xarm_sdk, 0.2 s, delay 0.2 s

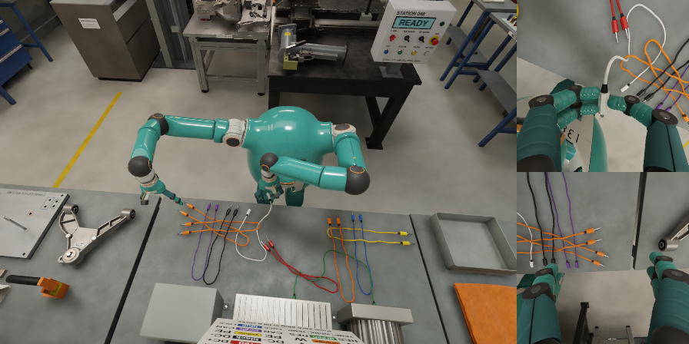R 343 -503 1083, -1 0 -100, 0 -100 0, 126, tips 0 -75 146, 12 74 147, -12 74 147. L 257 -68 1021, 5 3 -100, 37 -93 -1, 8, tips 0 14 129, 12 -11 130, -12 -12 130. Base. Camera 824 -68 1972, -60 -5 -80, -8 100 0
right.set_servo_cartesian([343.2, -502.7, 1083.2, 179.8, 0.6, 0.0])
right.set_gripper_position(850)
right.move_thumb(0.0, -74.9, 145.6)
right.move_index(11.5, 73.7, 146.7)
right.move_middle(-11.5, 73.7, 146.7)
left.set_servo_cartesian([257.2, -67.7, 1021.2, -179.7, -3.4, 21.7])
left.set_gripper_position(54)
left.move_thumb(0.0, 13.5, 128.6)
left.move_index(11.5, -11.3, 130.5)
left.move_middle(-11.5, -11.7, 130.0)
base.move(0.0, 0.0, 0.0)

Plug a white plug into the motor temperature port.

right.set_servo_cartesian([343.1, -502.6, 1083.3, 179.8, 0.5, 0.0])
right.move_index(11.5, 73.6, 146.8)
right.move_middle(-11.5, 73.6, 146.8)
left.set_servo_cartesian([265.4, -40.0, 1116.3, -179.2, -3.2, 46.0])
left.set_gripper_position(0)
left.move_thumb(0.0, 7.3, 124.8)
left.move_index(11.5, -4.7, 127.0)
left.move_middle(-11.5, -6.6, 126.6)
base.move(0.2, 0.0, 0.0)
